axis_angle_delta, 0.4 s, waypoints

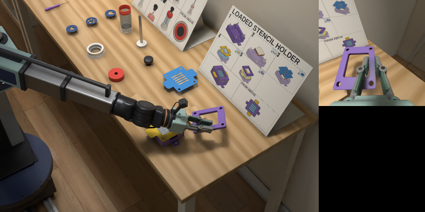R 746 623 875, 53 80 -30, 83 -55 0, 16. Base. Camera 1499 -34 2088, -57 35 -74, 55 84 -2

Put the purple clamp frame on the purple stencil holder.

position: -6.5 -6.8 0.2; rotation: 0.18 -0.03 -0.98 30.3; gripper: 0.0
base: 0.0 0.0 0.0
